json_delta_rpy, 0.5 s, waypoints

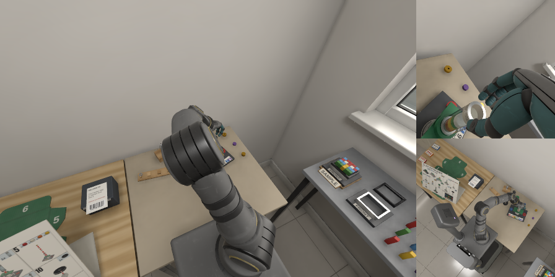R 487 -112 183, 3 -3 -100, 25 -97 3, 32, tips 13 17 105, 18 61 105, 3 63 105. Base. Camera 12 127 749, 62 -27 -74, -40 -92 0

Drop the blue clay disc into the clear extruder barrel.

{"arm": {"position": {"x": 38.4, "y": -2.2, "z": -2.0}, "rotation": {"roll": 0.3, "pitch": -0.2, "yaw": 2.5}, "grip": 0.39, "thumb": {"thumb_x": 0.0, "thumb_y": 0.5, "thumb_z": 0.0}, "index": {"index_x": -1.0, "index_y": 0.0, "index_z": 0.0}, "middle": {"middle_x": 0.0, "middle_y": -2.7, "middle_z": -0.1}}, "base": {"forward": 0.2, "left": -0.1, "turn_left": 0.0}}
